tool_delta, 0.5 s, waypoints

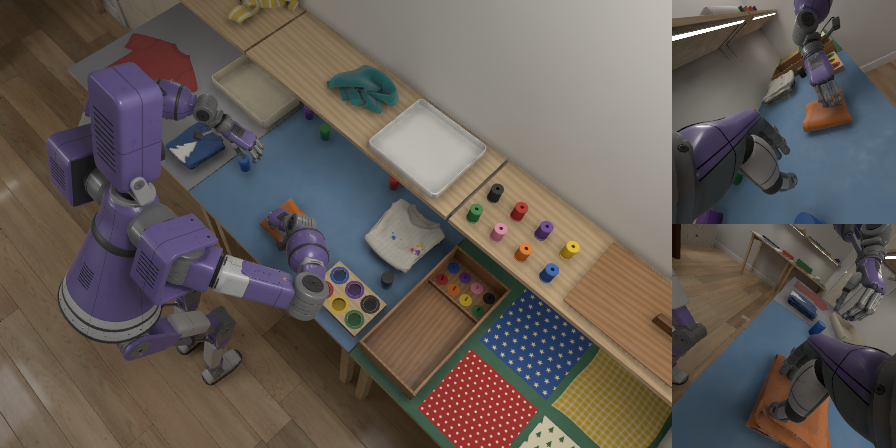R -169 1588 809, -3 100 4, -64 -5 76, 43, tips 15 17 124, 21 76 125, 4 76 125, -13 77 122. L -274 1488 1038, 11 99 -1, -93 11 35, 29, tips 15 -25 124, 21 -69 125, 4 -69 125, -13 -69 122. Base. Camera 2353, 1 88 47, 100 -1 0

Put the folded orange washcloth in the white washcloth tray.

R477542465509501499501t500500500m500500500r500500500 L500500500500500500501t500500500i500500500r500500500 B500500500
